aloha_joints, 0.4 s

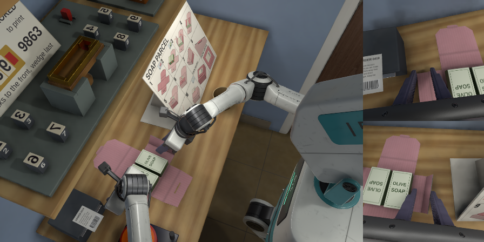R joints 78 18 -67 96 -125 97 67, 560 -34 40, 45 7 -89, 4 -100 -6, 36. L joints 106 39 -106 93 -99 66 59, 612 188 35, 46 -4 -89, 1 -100 5, 36. Torso joints 202. Base. Camera 262 387 980, 26 -48 -84, -89 -46 -1
[1.856, 0.682, -1.848, 1.630, -1.729, 1.153, 1.031, 0.28, 1.364, 0.317, -1.175, 1.677, -2.173, 1.686, 1.172, 0.28, 0.202, 0.000, 0.000, 0.000]

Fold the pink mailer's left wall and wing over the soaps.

[1.865, 0.657, -1.832, 1.620, -1.711, 1.166, 1.040, 0.28, 1.383, 0.284, -1.169, 1.652, -2.163, 1.695, 1.176, 0.28, 0.202, 0.000, 0.000, 0.000]
